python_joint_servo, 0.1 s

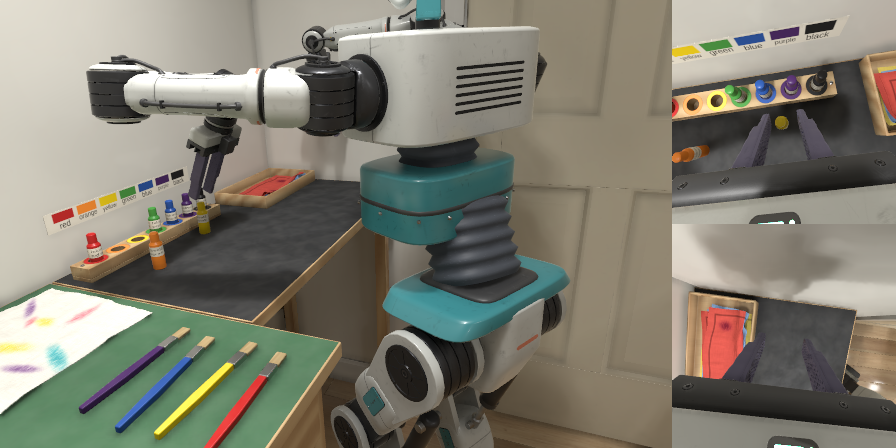R joints 111 12 -114 56 -74 86 -81, 619 -154 177, 13 -15 -98, -86 -50 -4, 60. L joints 97 52 -97 113 67 -87 92, 521 280 106, 39 22 -90, 50 -87 0, 43. Torso joints 309. Base. Camera -540 647 397, 77 -54 -34, -59 -80 -5
right.servo_j([1.945, 0.208, -1.992, 0.974, -1.287, 1.507, -1.408])
right.gripper.move(0.060)
left.servo_j([1.689, 0.909, -1.701, 1.964, 1.163, -1.512, 1.602])
left.gripper.move(0.043)
torso.move(0.309)
base.move(0.000, 0.000, 0.000)

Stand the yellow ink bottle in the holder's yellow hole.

right.servo_j([1.944, 0.208, -1.992, 0.973, -1.287, 1.507, -1.409])
left.servo_j([1.650, 0.940, -1.714, 2.042, 1.125, -1.510, 1.657])
